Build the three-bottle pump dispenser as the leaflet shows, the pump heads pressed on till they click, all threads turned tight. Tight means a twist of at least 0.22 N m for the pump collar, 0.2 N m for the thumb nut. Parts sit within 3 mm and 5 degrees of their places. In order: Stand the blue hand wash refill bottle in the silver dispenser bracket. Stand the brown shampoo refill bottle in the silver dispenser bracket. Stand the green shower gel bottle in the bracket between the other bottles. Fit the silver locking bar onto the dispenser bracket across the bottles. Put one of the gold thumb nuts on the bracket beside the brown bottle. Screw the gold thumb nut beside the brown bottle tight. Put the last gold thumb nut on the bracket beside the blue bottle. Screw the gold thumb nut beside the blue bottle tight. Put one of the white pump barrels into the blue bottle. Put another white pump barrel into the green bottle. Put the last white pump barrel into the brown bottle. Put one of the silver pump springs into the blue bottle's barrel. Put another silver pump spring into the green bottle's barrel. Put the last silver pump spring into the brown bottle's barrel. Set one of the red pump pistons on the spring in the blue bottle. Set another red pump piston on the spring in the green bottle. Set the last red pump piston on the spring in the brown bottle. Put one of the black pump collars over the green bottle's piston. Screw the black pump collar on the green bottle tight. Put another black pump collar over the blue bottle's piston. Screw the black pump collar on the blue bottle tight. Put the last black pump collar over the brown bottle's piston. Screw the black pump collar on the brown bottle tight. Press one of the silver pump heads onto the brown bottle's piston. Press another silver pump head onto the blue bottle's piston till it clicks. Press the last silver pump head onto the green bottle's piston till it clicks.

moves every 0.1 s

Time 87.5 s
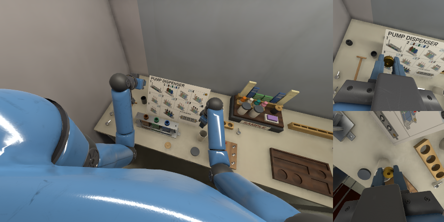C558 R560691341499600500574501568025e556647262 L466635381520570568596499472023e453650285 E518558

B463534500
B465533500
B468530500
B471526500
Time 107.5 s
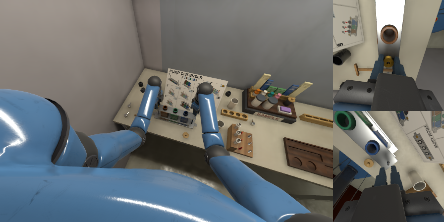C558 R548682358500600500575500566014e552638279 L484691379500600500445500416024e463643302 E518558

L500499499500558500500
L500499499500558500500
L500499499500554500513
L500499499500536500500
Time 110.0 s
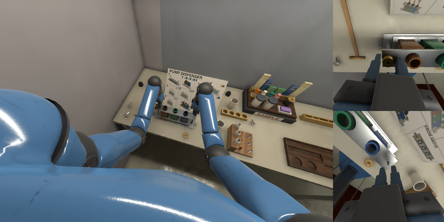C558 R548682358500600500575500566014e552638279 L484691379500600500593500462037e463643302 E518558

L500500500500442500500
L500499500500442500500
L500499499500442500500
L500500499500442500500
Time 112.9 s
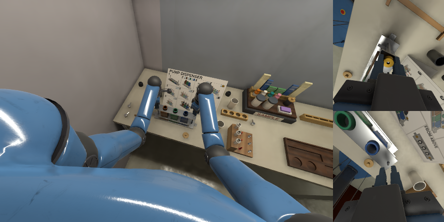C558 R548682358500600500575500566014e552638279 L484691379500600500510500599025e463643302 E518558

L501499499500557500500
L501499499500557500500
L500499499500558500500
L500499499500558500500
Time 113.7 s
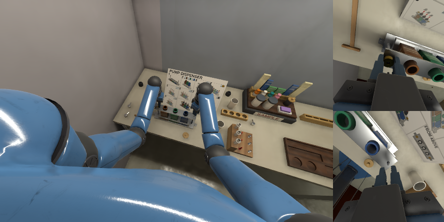C558 R548682358500600500575500566014e552638279 L484691379500600500596500472025e463643302 E518558

L501499499500558499500
L501499499500558500500
L501499499500558500500
L500499499500557500500
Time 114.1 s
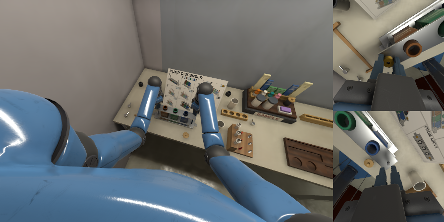C558 R548682358500600500575500566014e553638279 L484691379500600500540500408025e463643302 E518558

L500499499500557500500
L500499499500558500500
L501499499500558500500
L501499499500558500500
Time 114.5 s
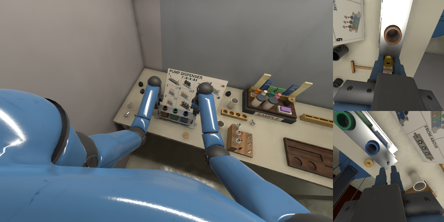C558 R548682358500600500575500566014e553638279 L484691379500600500455500411025e463643302 E518558

L501499499500558500500
L501499499500558500500
L501499499500558500500
L500499499500554500512
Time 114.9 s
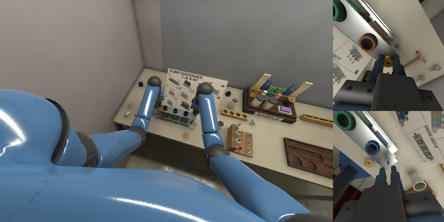C558 R548682358500600500575500566014e553638279 L484691379500600500403500477025e463643302 E518558

L500499499500536500500
L500499499500517500500
hold
hold
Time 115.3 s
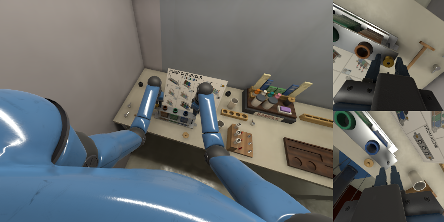C558 R548682358500600500575500566014e552638279 L484691379500600500400500502037e463643302 E518558

hold
hold
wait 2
L500499500500476500500
L500499500500451500500
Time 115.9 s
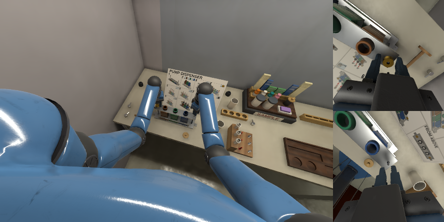C558 R548682358500600500575500566014e552638279 L484691379500600500403500477037e463643302 E518558

L500500500500443500500
L500500500500443500500
L500500499500443500500
L500499499500442500500
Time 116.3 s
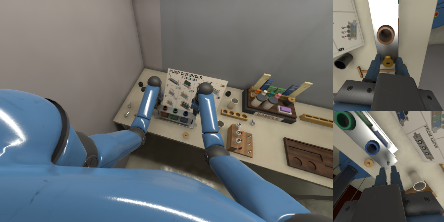C558 R548682358500600500575500566014e552638279 L484691378500600500455500410037e463643302 E518558

L500499500500442500500
L500499500500442500500
L500500500499442500500
L500500500499442500500
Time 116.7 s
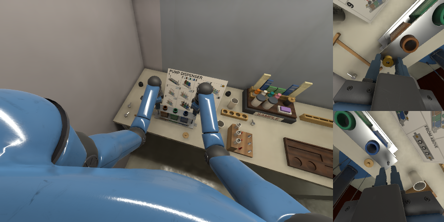C558 R548682358500600500575500566014e552638279 L484691379500600500541500409037e463643302 E518558

L500500500500443500500
L500500499500443500500
L500500499500442500500
L500499500500442500500
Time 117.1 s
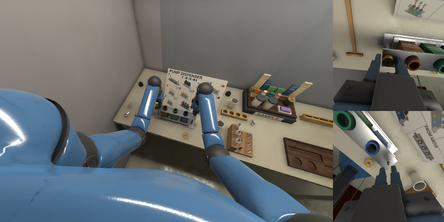C558 R548682358500600500575500566014e552638279 L484691379500600500596500473037e463643302 E518558

L500499500500443500500
L500500500500442500500
L500500500500442500500
L500500500500443500500
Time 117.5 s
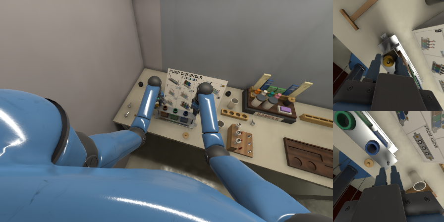C558 R548682358500600500575500566014e552638279 L484691379500600500582500557037e463643302 E518558

L500499500500442500500
L500499500500442500500
L500500500500443500500
L500500499500442500500
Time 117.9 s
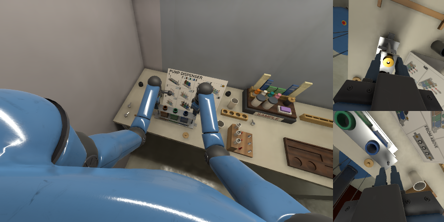C558 R548682358500600500575500566014e552638279 L484691379500600500508500600037e463643302 E518558

L500500499500442500500
L500500500500443500500
L500499500500442500500
L500499500500446500477
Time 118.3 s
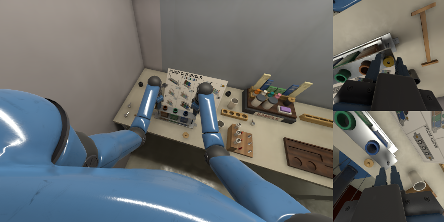C558 R548682358500600500575500566014e552638279 L484691379500600500429500570037e463643302 E518558

L500500500500464500500
L500500500500484500500
L500499499500495500500
hold
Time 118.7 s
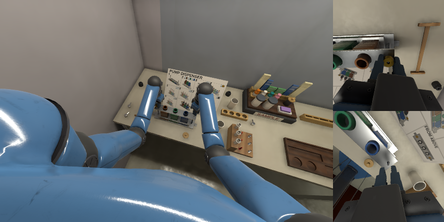C558 R548682358500600500575500566014e553638279 L484691379500600500414500551024e463643302 E518558

L500499499500500500500
hold
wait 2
L500499499500525500500
L500499499500549500500
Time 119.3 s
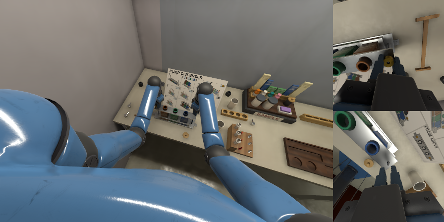C558 R548682358500600500575500566014e552638279 L484691379500600500430500571024e463643302 E518558

L500499499500557500500
L500499499500557500500
L500499499500557500500
L500499499500558500500
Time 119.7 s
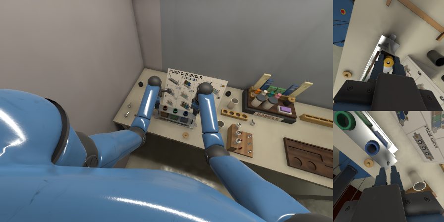C558 R548682358500600500575500566014e552638279 L484691379500600500509500600024e463643302 E518558

L500499499500558500500
L500499499500558500500
L500499499500558499500
L500499499500558499500
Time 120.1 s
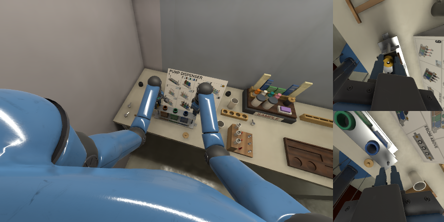C558 R548682358500600500575500566014e552638279 L484691379500600500583500556024e463643302 E518558

L500499499500558500500
L500499499500558500500
L501499499500558500500
L501499499500557500500
